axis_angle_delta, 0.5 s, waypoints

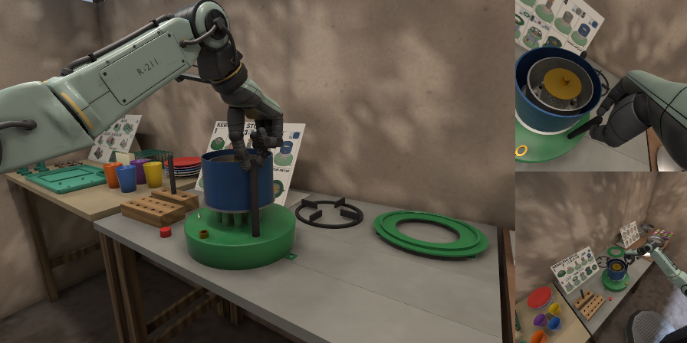R 512 92 231, 0 0 -100, 99 16 0, 10, tips 20 35 149, 21 76 150, 8 52 89, -14 48 79. Base. Camera 169 -381 357, 58 78 -25, 80 -60 -3

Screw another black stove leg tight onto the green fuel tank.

position: 0.0 0.0 0.0; gripper: 0.0; thumb: -0.1 0.7 0.0; index: 0.0 -0.7 0.0; middle: 0.0 0.0 0.0; ring: 0.0 0.0 0.0
base: 0.0 0.0 0.0
